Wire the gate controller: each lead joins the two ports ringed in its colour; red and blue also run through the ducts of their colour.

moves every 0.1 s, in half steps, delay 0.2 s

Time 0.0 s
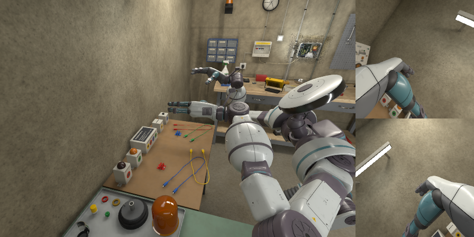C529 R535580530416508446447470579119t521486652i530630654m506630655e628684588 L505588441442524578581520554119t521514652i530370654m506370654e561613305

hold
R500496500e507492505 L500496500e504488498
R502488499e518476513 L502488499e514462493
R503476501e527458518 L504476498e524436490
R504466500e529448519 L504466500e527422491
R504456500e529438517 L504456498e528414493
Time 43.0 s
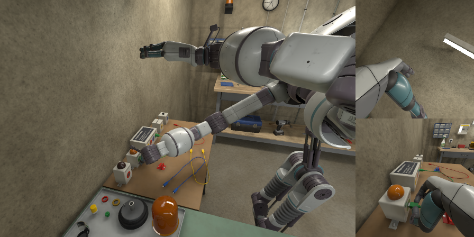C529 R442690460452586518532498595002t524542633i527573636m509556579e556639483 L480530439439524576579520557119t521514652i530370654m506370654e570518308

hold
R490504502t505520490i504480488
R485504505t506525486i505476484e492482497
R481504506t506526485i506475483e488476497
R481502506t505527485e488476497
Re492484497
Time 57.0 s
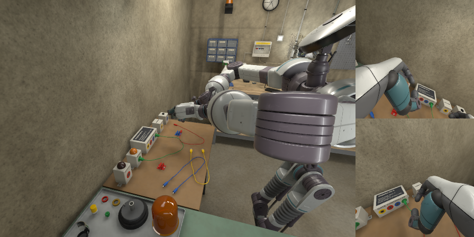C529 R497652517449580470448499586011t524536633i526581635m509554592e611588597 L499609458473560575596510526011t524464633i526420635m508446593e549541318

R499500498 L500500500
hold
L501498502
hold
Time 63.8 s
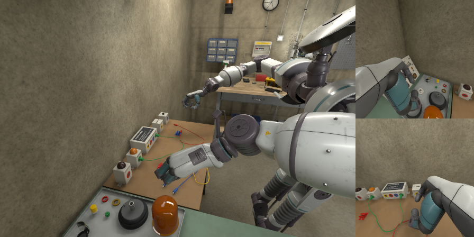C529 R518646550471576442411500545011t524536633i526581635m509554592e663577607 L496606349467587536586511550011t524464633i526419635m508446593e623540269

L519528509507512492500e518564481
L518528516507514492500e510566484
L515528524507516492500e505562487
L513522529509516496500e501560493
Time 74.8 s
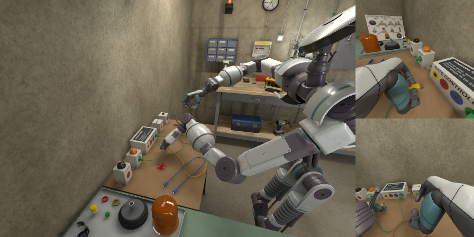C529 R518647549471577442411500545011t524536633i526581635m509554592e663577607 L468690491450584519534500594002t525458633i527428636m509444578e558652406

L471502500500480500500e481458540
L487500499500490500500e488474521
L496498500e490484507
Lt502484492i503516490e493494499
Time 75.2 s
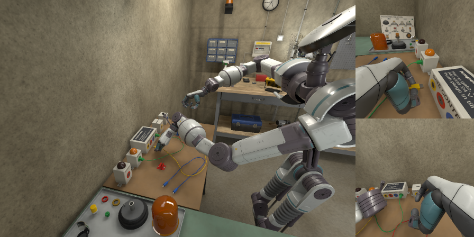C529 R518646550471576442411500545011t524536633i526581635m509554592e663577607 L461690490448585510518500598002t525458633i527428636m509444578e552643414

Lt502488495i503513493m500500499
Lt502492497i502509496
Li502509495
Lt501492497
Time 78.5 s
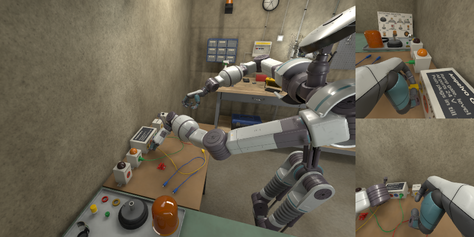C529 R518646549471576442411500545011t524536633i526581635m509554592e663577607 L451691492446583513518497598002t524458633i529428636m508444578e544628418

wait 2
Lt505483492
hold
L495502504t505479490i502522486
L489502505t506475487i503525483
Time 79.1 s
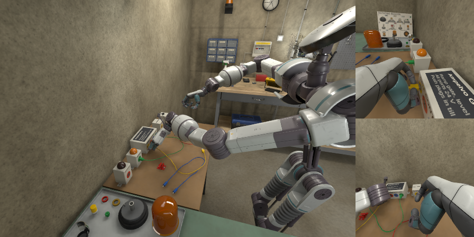C529 R518646549471576442411500545011t524536633i526581635m509554592e663577607 L451691493446583513518496598001t524458632i530428636m508444578e544628419

L484504507
L479504507t507475486
L480504509
L484502507
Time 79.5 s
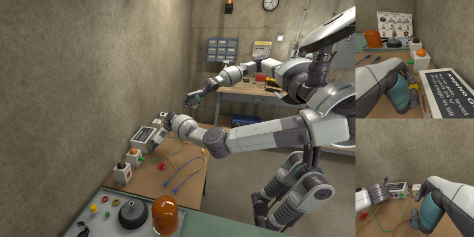C529 R519646549471576442411500545011t524536633i526581635m509554592e663577607 L450691493446583513518496598002t523458633i527427636m508444578e545627421

Lt505475486
L493500503
hold
hold
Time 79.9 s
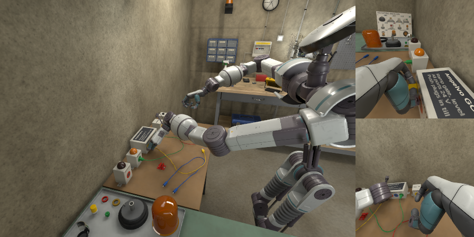C529 R518646549471576442411500545011t524536633i526581635m509554592e663577607 L448692494446583513518496598001t523457632i527427636m508444578e545627422

L495500502
L496500502t504481491i505521488
Lt501493497i501508496
Lt500501500i500499500
hold
L499502503t501501500i500499500
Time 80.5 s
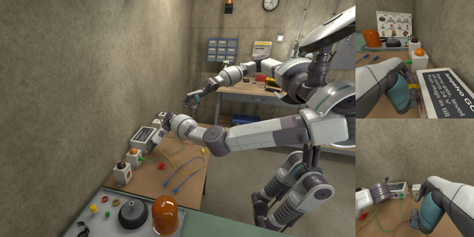C529 R518646550471576442411500545011t524536633i526581635m509554592e663577607 L448691494446583513518496598002t522458632i527426636m509444578e545627422

Lt501501500
Lt501503500i500498500
Lt500503500
Li500498500
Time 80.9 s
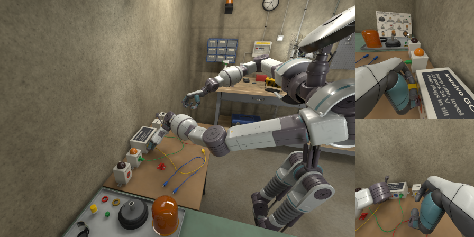C529 R518647550471576442411500545011t524536633i526581635m509554592e663577607 L448692494446583513518496598005t523459632i526425636m508444578e545627422

Lt499500500
L500496500t500498500
L505484498t501499500i500499499m500501505
L513470494t501501500m500501507
L525456491t501504501i499496499m500500507
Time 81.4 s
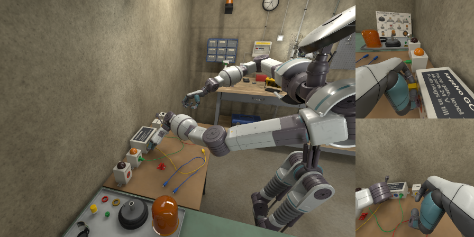C529 R518647550471576442411500545011t524536633i526581635m509554592e663577607 L448691494447583513518496598006t523460632i526422636m509444579e545627421

L537448490m500500507e476482452
L547442488i500498500m500500507e469470446
L551440486m500501506
L545454488
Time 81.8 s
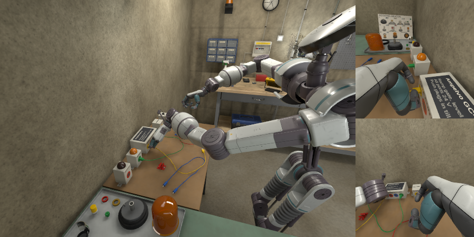C529 R518647550471576442411500545011t524536633i526581635m509554592e663577607 L454682492446583513518496598011t524463633i526419635m508445588e540624412

L532466492e497506475
L515480495
hold
hold
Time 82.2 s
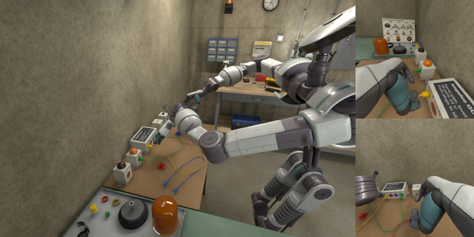C529 R518647549471576442411500545011t524536633i526581635m509554592e663577607 L462673490446583513519496598011t524464633i526419635m508446593e539624406

hold
R501498497502506499500t500502500i500498500 L501492493500508500500
R502496495502516499500t500505500i500495500 L503484483501514502500
R505496487504526498500t500501500i500499500 L508472455499524503500
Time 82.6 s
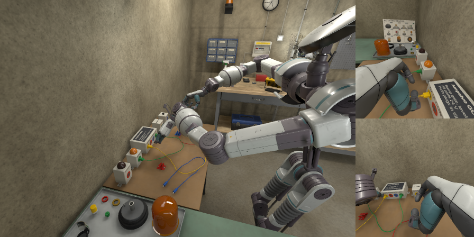C529 R518647550471576442411500545011t524536633i526581635m509554592e663577607 L462673490447583513519496598011t524464633i526419635m508446593e538624405

R507500477504532498500t501506498i501495498m500500499 L515466432499530503500
R509512467504538498500t500499500i500499500m500500501 L520464408501530502500e486486353
R512524457503540497500t500501500i500498500 L522468398501528502500e494482347
R513538450505540496500t500505498i501493498m500500499 L522472393501526502500e505482346
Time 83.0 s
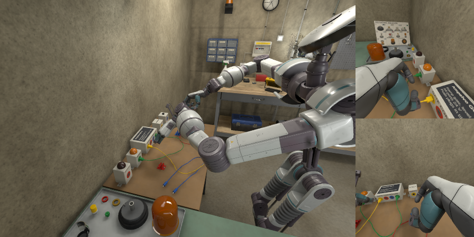C529 R519647547462578450421500561004t525541632i527576634m509554592e661577607 L465667481448583522535498593011t524464633i526419635m508446593e536623383

R514548443505540496500t500500501i500499500m499500500e415522497 L524478393501522502500e517484352
R516560438505540496500t500502499i500497499m500500499e395528491 L526480392503520501500e525480357
R517564435505540496500t499498502i499504502m500500501 L526480392500520500500e531478361
R518572433504540494500t500499501 L523480391500520500500e539476364
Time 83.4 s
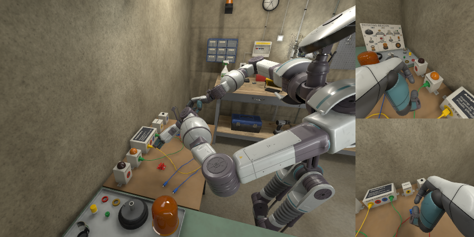C529 R521654538451580464441500580001t524542632i527573634m508554592e646582607 L470661460451581531551498586011t524464633i526419635m508446593e538619353

R518576433502540495500 L523482391500518500500e547474367
R517578435502540495500 L523480391503516501500e555468370
R517580440504540494500 L524482393503518501500e563466373
R515580445503540492500 L526486392501518502500e571464376
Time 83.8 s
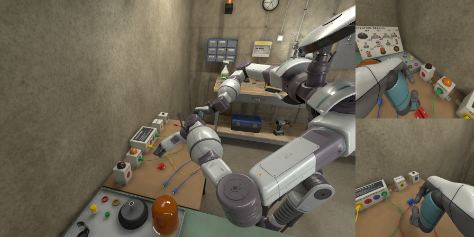C529 R525668525445581479465501594003t524541633i526576636m509554593e621593600 L475657438454581537562499579011t524464633i526419635m508446593e547613326

R513578450503540492500e415602433 L526484392500518500500e578462381
R510570463501540493500e449616435 L524484393502518499500e587458386
R512566473501536493500e475618441 L524484393503518501500e594456392
R506548484502528495500e492594453 L526484392501516502500e601452397
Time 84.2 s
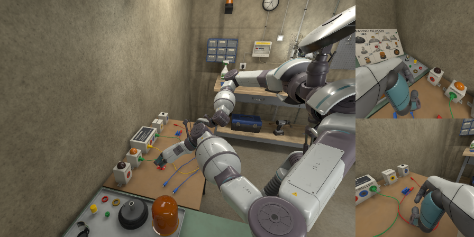C529 R527683516445583495492500600004t524541633i526576636m509554593e603612588 L480654416459580543571499570011t524464633i526419635m508446593e563606301

R505532491501520497500e502568466 L526482392501518502500e606448404
R501514497500512500500e505538482 L524484393503518501500e612446412
R502508499 L526488392503520501500e616446421
L524486393503520501500e617444429
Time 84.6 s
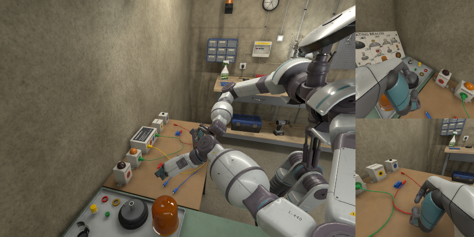C529 R528692513447585505510500599004t524541633i526576636m509554593e603627581 L485651394463580548579500561011t524464633i526419635m508446593e584596282

L523486391503522501500e618442440
L523488391503524501500
L524488393503526501500
L521492405503530501500
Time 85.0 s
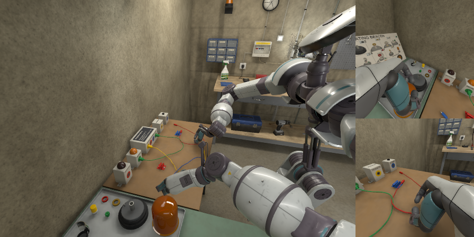C529 R528693513447585506511500599004t524541633i526576636m509554593e603627580 L491648373470579554587499549011t524464633i526419635m508446593e608584269

L516492418503532503500
L508494446503526503500
L503496472503518501500
L499500492502510499500
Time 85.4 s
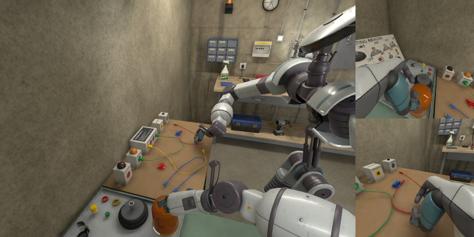C529 R528693513447585506511500599004t524541633i526576636m509554593e603627580 L496646355481578560596501529011t524464633i526419635m508446593e623577265

hold
hold
hold
hold
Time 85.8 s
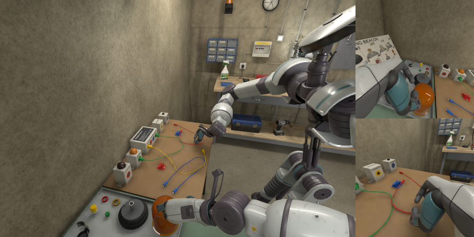C529 R528693513447585506511500599004t524541633i526576636m509554593e603627580 L496646353485577562597500523011t524464633i526419635m508446593e624577264

R488506499500502500500
R475514498500504500500
R463522497500508500500
R462524498500508500500
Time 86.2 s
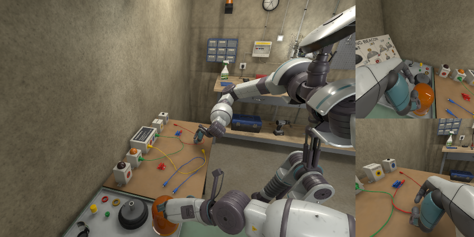C529 R526694513447585506512500599004t524541633i526576636m509554593e602628579 L496646353485577562597500524011t524464633i526419635m508446593e624577264

R470526496500506500500 L500500500
R482524499
R493522499500502500500
R498520501e506518493
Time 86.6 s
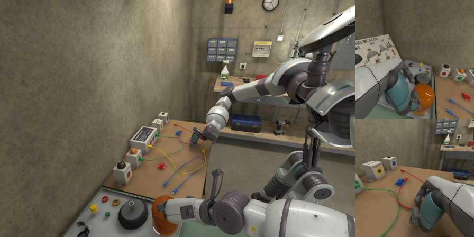C529 R520699512448585509517500599004t524541633i526576636m509554593e599632575 L496646353485577562597500524011t524464633i526419635m508446593e624577264

Re511520495
R501506502
hold
Re505508498
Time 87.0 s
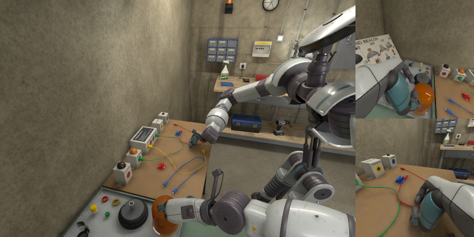C529 R519701512448585509517500598003t525541633i526576635m509554593e600635574 L496646353485577562597500524011t524464633i526419635m508446593e624577264

Rt498499501
hold
Rt498502501i500498500
Rt499505500i501495500
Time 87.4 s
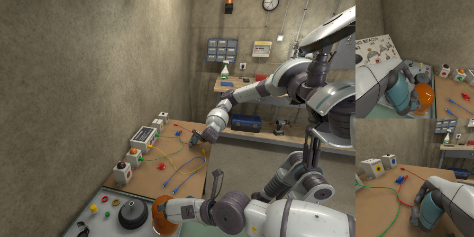C529 R519701513448585509517500598004t525541633i526576636m509554593e601636574 L496646353485577562597500524011t524464633i526419635m508446593e624577264

Ri501495500
Ri501495500
R501504502t499503500i500495500
Ri500495500
Rt499503500i500495499
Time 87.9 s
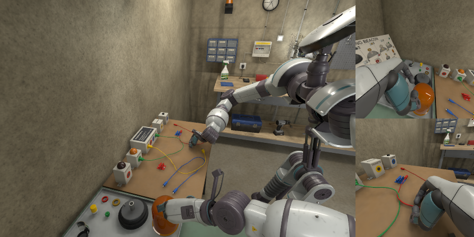C529 R519701512448585509517500598000t525545633i527570636m509554593e601636574 L496646353485577562597500524011t524464633i526419635m508446593e624577264

Rt499503500i501495499
Rt499504500i501495499
hold
R501502502t500504498i501495497m500500499
R500492500t500509495i502491494m500499496e508508499
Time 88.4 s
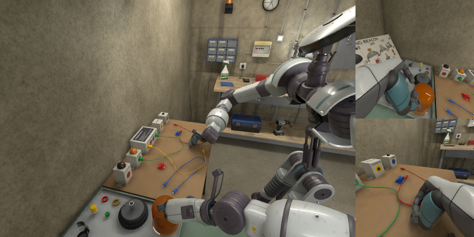C529 R519701512448585509517500598000t525547634i528565637m509554593e601636574 L496646353485577562597500524011t524464633i526419635m508446593e624577264

R500478500502498499500t501513493i503487491e515512500
R501458493500492500500t500511494i502489493m500500496e512500508
R503446488500486500500t499507497i501492496m500500496e505482515
R503438483501480502500t499505497i501494496m500500496e498470521
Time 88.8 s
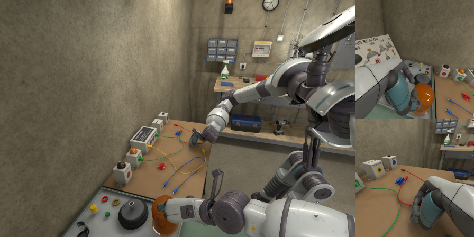C529 R519697512448585508515500599000t525548633i528565636m509554589e603637574 L496646353485577562597500524011t524464633i526419635m508446593e624577264

R503430481501478502500m500500496e497466523
R502430479500478500500t500506497m500500496e499466522
R502428479500478500500i502493496m500500496e498464521
R500426480500478500500i501493496m500500496e497462519
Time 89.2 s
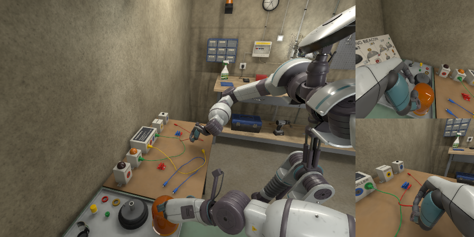C529 R520683508447585501501500600000t525547633i528565636m509554584e602631578 L496646353485577562597500524011t524464633i526419635m508446593e624577264

R502430479499478498500m500501497e497464519
R500428480499478498500e495464518
R499428478500478500500m500502499e494464516
R499430478500478500500m500501499e496466515
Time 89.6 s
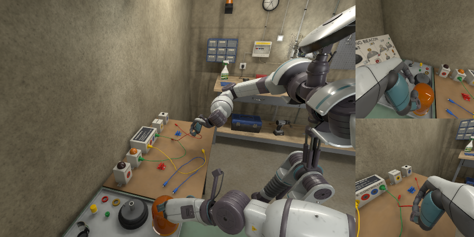C529 R520668503448585492485500599000t525547633i528565636m509555580e602623582 L496646353485577562597500524011t524464633i526419635m508446593e624577264

R496426477498478501500e495464513
R496430476498478501500e494464511
R495434474500476500500e490454511
R494444476500480500500e490454511
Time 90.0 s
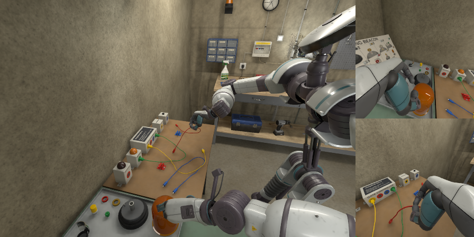C529 R520654498449585484470500595000t525547633i528565636m509556579e600616585 L496646353485577562597500524011t524464633i526419635m508446593e624577264

R494460481499484498500
R495480489
R498492496498496501500
R500498500
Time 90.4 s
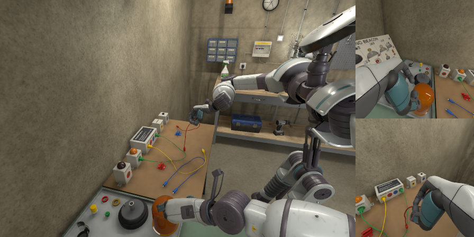C529 R519645494452585479460500591000t525547633i528565636m509556579e598609586 L496646353485577562597500524011t524464633i526419635m508446593e624577264

hold
hold
hold
hold
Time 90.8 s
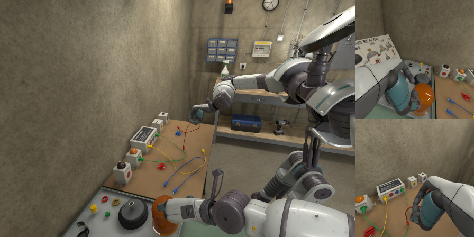C529 R519645494452585478459500591000t525547633i528565636m509556579e599609586 L496646353485577562597500524011t524464633i526419635m508446593e624577264

hold
hold
hold
hold
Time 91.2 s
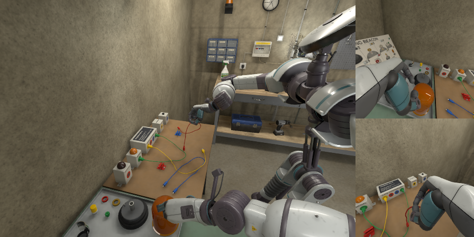C529 R519645494452585478459500591000t525547633i528565636m509556579e599609586 L496646353485577562597500524011t524464633i526419635m508446593e624577264

hold
hold
hold
hold
